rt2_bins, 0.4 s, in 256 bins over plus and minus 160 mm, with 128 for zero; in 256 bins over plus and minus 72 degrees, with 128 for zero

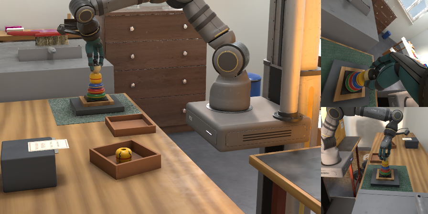R 466 -163 141, 1 1 -100, -57 -82 -2, 29, tips 12 15 105, 20 56 105, 5 57 105. Base. Camera 727 1408 449, -28 -92 -27, -96 29 0

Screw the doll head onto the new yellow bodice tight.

0 128 129 128 128 128 155 146 127 118 129 129 133 129 128 134 129 128 128 128
